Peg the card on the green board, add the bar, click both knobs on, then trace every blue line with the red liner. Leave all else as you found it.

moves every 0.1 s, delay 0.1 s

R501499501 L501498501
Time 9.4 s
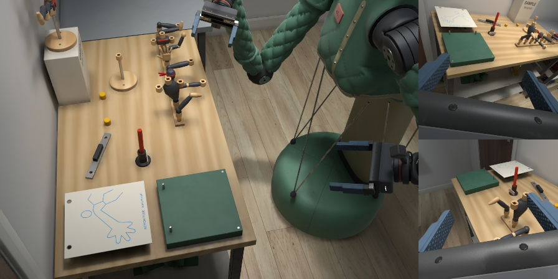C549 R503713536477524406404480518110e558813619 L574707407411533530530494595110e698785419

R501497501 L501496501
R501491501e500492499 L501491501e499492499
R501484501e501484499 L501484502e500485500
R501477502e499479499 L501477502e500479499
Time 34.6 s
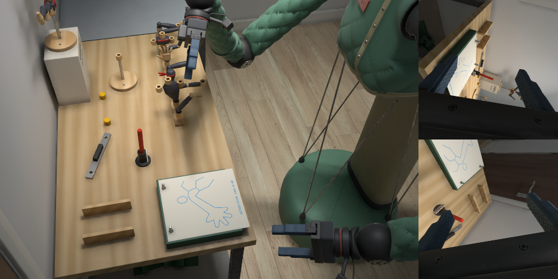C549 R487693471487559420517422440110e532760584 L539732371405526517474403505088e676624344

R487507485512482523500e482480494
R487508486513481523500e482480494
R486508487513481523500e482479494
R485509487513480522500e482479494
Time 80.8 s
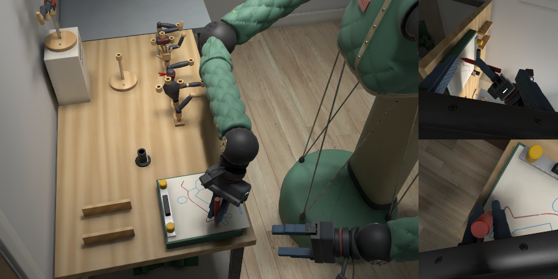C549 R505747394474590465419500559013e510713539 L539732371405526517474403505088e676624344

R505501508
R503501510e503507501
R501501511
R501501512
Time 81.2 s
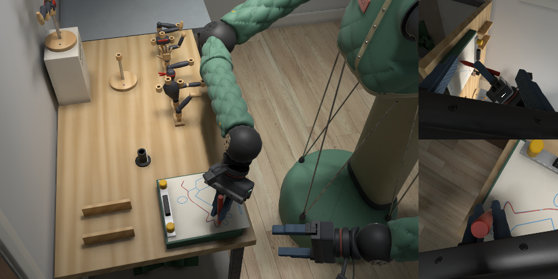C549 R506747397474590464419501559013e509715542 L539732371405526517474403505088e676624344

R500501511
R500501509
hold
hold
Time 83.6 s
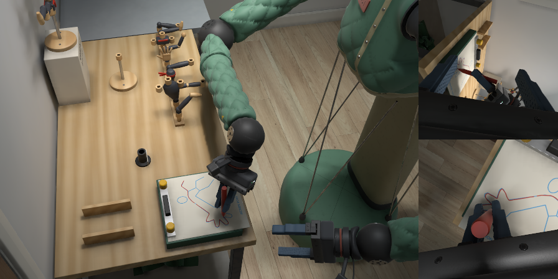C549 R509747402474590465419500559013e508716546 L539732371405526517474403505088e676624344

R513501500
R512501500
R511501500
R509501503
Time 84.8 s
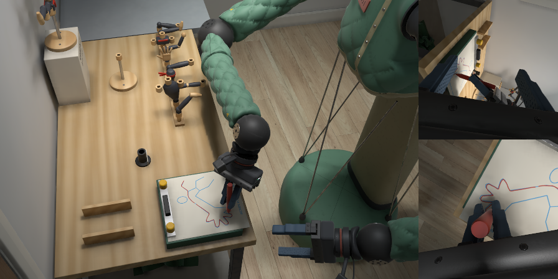C549 R511747405475590465419501559013e508716549 L539732371405526517474403505088e676624344

R492501503
R498501504
R503501506
R507501508
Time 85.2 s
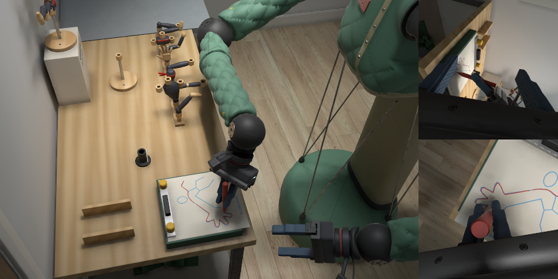C549 R510747406474590464419500559013e507716550 L539732371405526517474403505088e676624344

R509501509
R507501509
R504501508e503506500
R498501507
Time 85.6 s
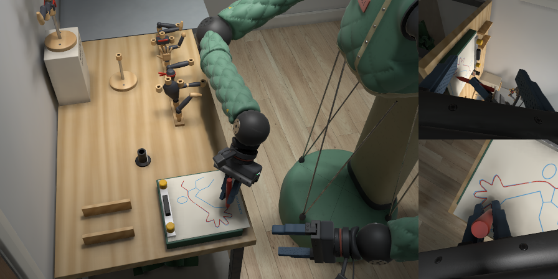C549 R512747409474590464419500559013e507717552 L539732371405526517474403505088e676624344

R494501505
R490501503
R488501501
R487501500
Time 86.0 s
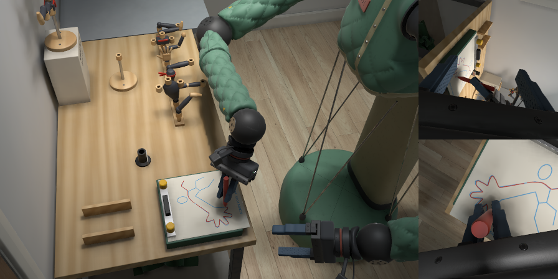C549 R510747410475590465419501559013e507718553 L539732371405526517474403505088e676624344

R487501500
R488501501
R488501502
R489501504
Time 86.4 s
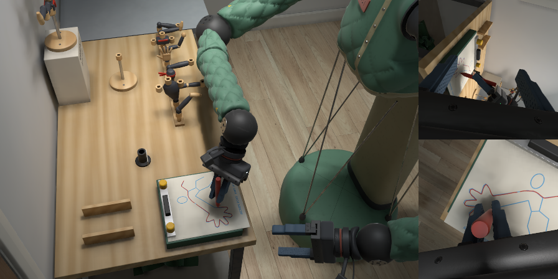C549 R505747410475590465419501559013e506716553 L539732371405526517474403505088e676624344

R490501507
R490501508
R490501509
R490501509
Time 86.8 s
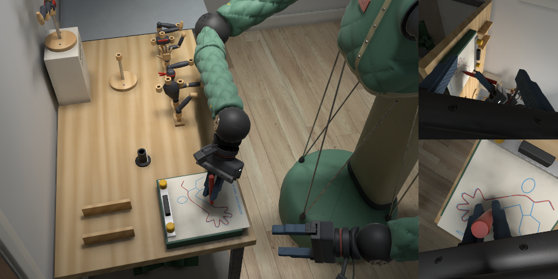C549 R501747412475590464419501559013e505716556 L539732371405526517474403505088e676624344

R490501509
R489501509
R489501508
R490501508
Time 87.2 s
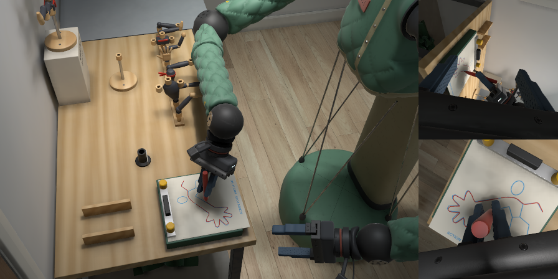C549 R496747415475590465419501559013e504716559 L539732371405526517474403505088e676624344

R490501508
R489501509
R489501509
R491501508
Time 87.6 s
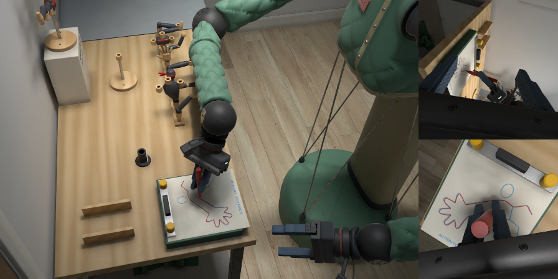C549 R492747418475590465419501559013e503715563 L539732371405526517474403505088e676624344

R493501507
R498501508
R502501509
R505501511
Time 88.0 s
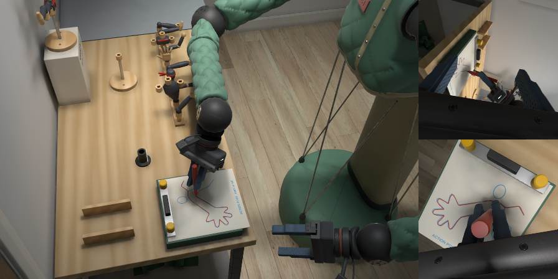C549 R490747420475590464419501559013e502715565 L539732371405526517474403505088e676624344

R507501512
R507501511
R505501508
R500501506
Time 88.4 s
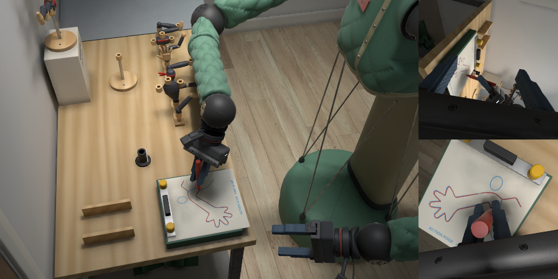C549 R493747424474590464419500559013e502716569 L539732371405526517474403505088e676624344

R496501506
R493501508
R493501509
R496501510
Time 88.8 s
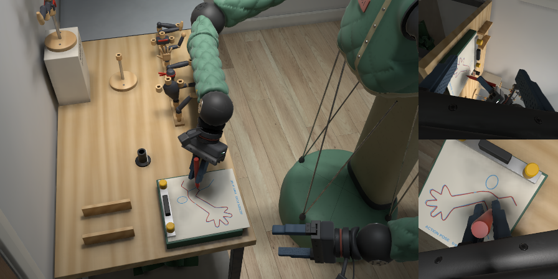C549 R491747426475590464419501559013e502716570 L539732371405526517474403505088e676624344

R499501510
R500501512
R500501513
R500501512e501504504
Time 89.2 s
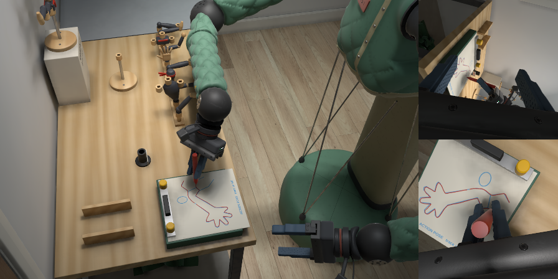C549 R490747430475590464419501559013e501716575 L539732371405526517474403505088e676624344

R501501510e502505502
R504501509
R508501508
R511501508
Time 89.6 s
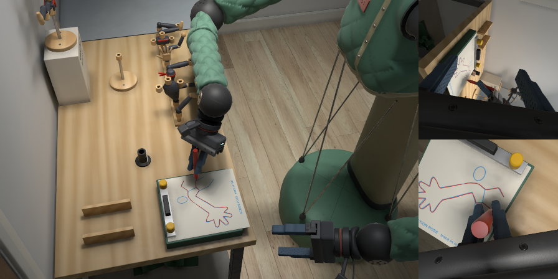C549 R491747433474590464419500559013e501717578 L539732371405526517474403505088e676624344

R512501508
hold
R504501503
hold
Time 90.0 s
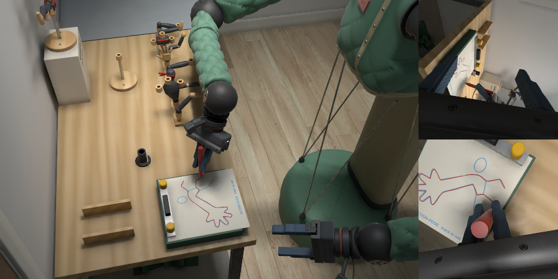C549 R494747435474590465419500559013e501717579 L539732371405526517474403505088e676624344

hold
R505501502
R508501503
R507500503
R504499502
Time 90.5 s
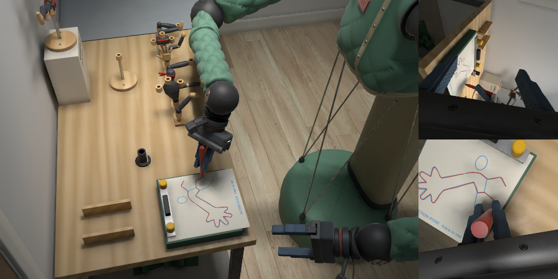C549 R495747435474590465419500559013e501718579 L539732371405526517474403505088e676624344

R502497501
R500494500
R498493497
R496495492
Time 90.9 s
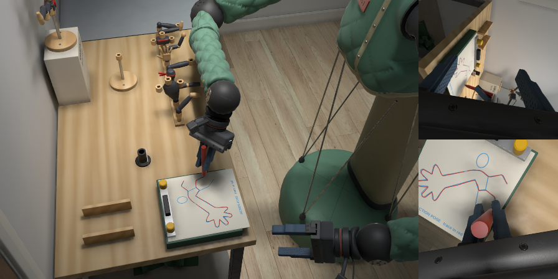C549 R496746435475590465419500559013e501717579 L539732371405526517474403505088e676624344

R493497486
R490498482
R491500484
R493502489
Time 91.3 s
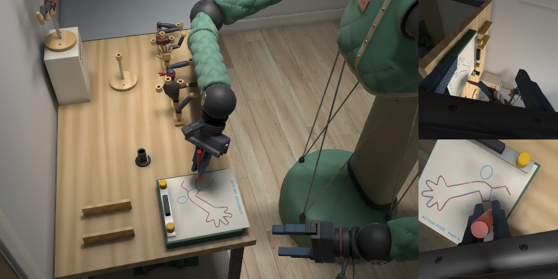C549 R492746428475590465419500559013e501715572 L539732371405526517474403505088e676624344

R497502495
R500501499
R501500501
R500500501
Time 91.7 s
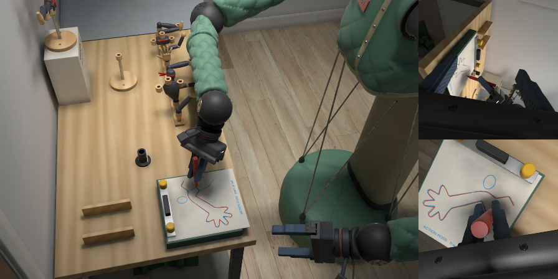C549 R490747426475590465419500559013e502716571 L539732371405526517474403505088e676624344

R497501499
R493501497
R490501495
R489501495
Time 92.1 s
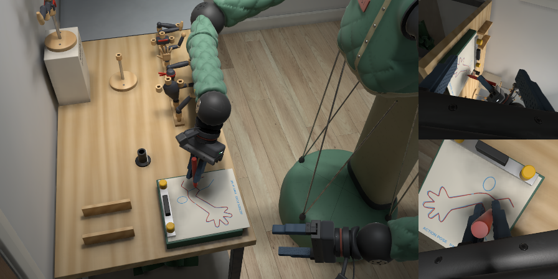C549 R489747425475590465419500559013e502715570 L539732371405526517474403505088e676624344

R490501496
R492501497
R495500499
R498499500
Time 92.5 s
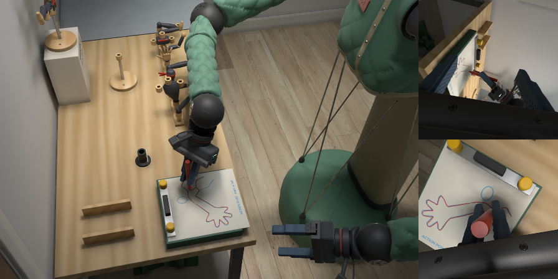C549 R485747423475590465419500559013e501714568 L539732371405526517474403505088e676624344

R500497501
R501494500
R500493496
R500495491
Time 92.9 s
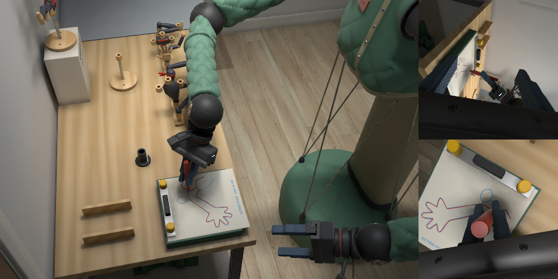C549 R485746422475590465419500559013e501713567 L539732371405526517474403505088e676624344

R500499489
R499501489
R499502494
R500501499
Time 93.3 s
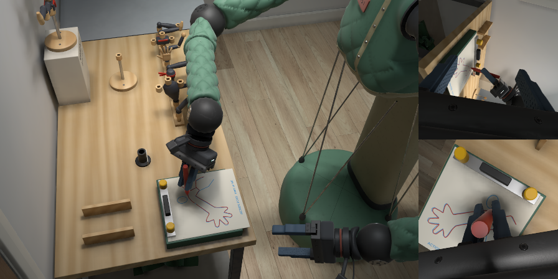C549 R484747418475590465419500559013e502713563 L539732371405526517474403505088e676624344

R501501501
R501501502
R498501503
R495501504
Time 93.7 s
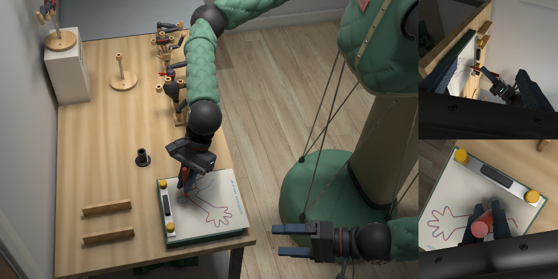C549 R484747417474590465419500559013e502713563 L539732371405526517474403505088e676624344

R491501504
R489501502
R489501499
R491501496
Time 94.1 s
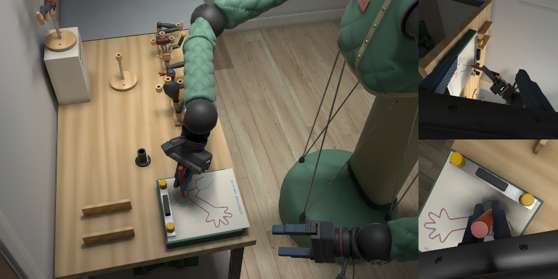C549 R481747418475590465419501559013e502712563 L539732371405526517474403505088e676624344

R493501493
R496501492
R500501492
R503501493
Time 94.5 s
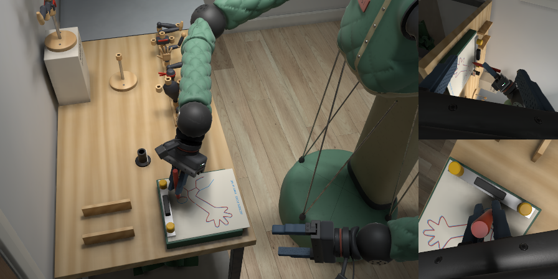C549 R478747416475590466419500559013e502711560 L539732371405526517474403505088e676624344

R507501495
R510501497
R513501499
R513501502e505509496
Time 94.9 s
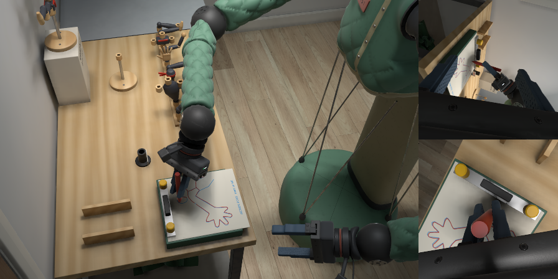C549 R480747413474590465419499559013e502711558 L539732371405526517474403505088e676624344

R512501506
R509501509
R506501510
R502501510
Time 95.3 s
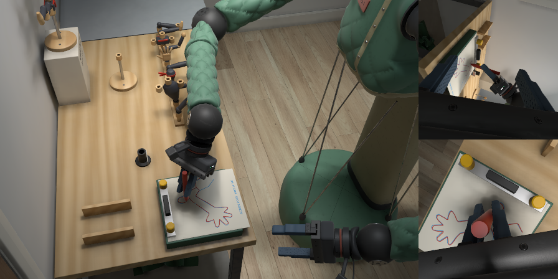C549 R484747415474590464419500559013e503714560 L539732371405526517474403505088e676624344

R498501509
R495501507
R496500505
R498499503
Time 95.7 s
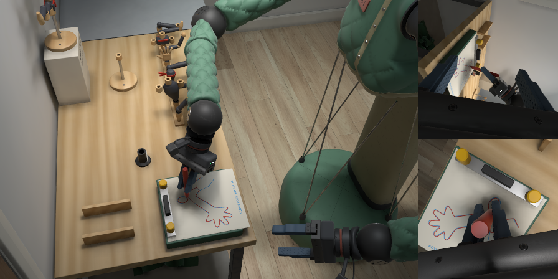C549 R484747418475590464419501559013e502714563 L539732371405526517474403505088e676624344

R500497502
R501494502
R505493504
R511494507
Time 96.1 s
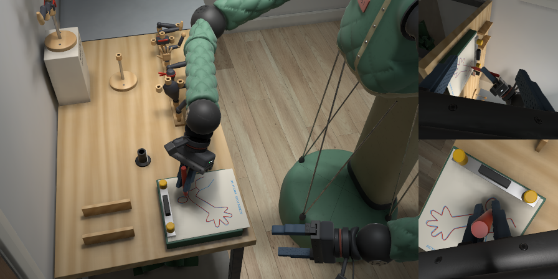C549 R483746418475590465419500559013e502713563 L539732371405526517474403504088e676624344

R517497510
R520498512
R518501511
R514502508
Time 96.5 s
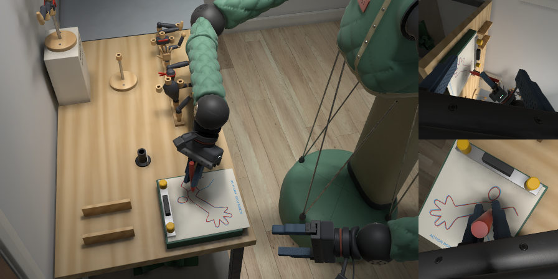C549 R490746422474590465419500559013e502715567 L539732371405526517474403505088e676624344

R508502504
R502502502
R501502502
R501501502
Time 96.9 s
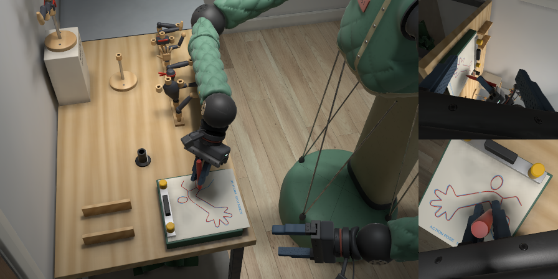C549 R493747423475590465419500559013e502716568 L539732371405526517474403505088e676624344

R505501503
R508501506
R511501507
R512501508
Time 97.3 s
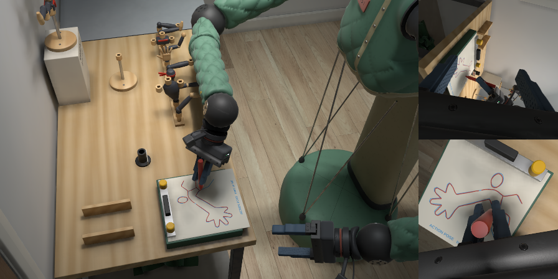C549 R494747424474590465419500559013e502716569 L539732371405526517474403505088e676624344

R512501507
R512501507
R510501509
R508501511
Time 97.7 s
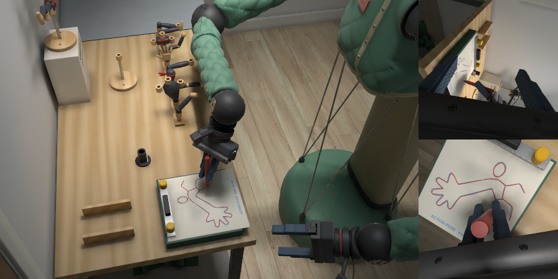C549 R499747427474590465419500559013e502717571 L539732371405526517474403505088e676624344

R507501512
R507501513
R507501512
R505501510
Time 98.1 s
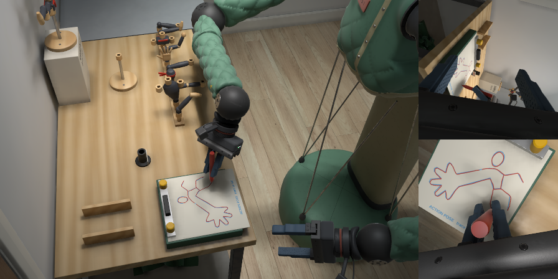C549 R502747432474590464419500559013e502718576 L539732371405526517474403505088e676624344

R504501506
hold
hold
hold
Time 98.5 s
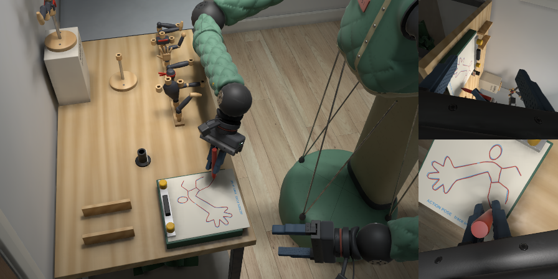C549 R503747433474590465419500559013e502718577 L539732371405526517474403505088e676624344

R501497501
R501494500
R503493492
R508495482
R514497467e507502461
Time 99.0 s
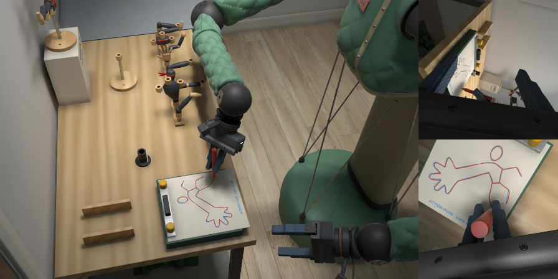C549 R504746431475590465419500559013e502717572 L539732371405526517474403505088e676624344

R517498455e511502449
R520498449
R519497451
R515500462
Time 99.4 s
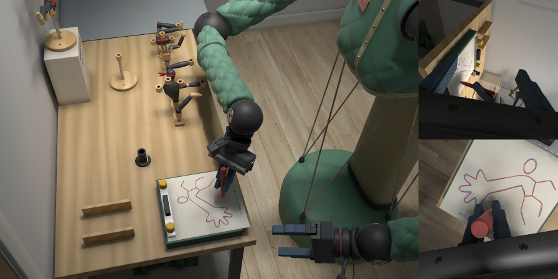C549 R510746414475590465419500559013e505717556 L539732371405526517474403504088e676624344

R510502475
R505502489
R502500498
R500501502
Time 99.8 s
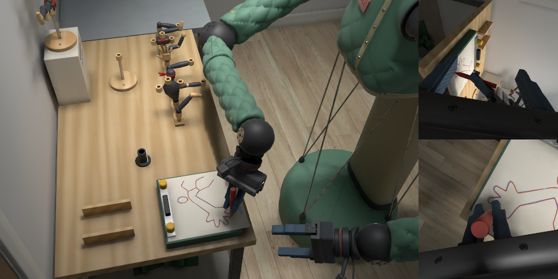C549 R514747401474590465419500559013e509716544 L539732371405526517474403505088e676624344

R500501502
R497501501
R494501501
R491501502
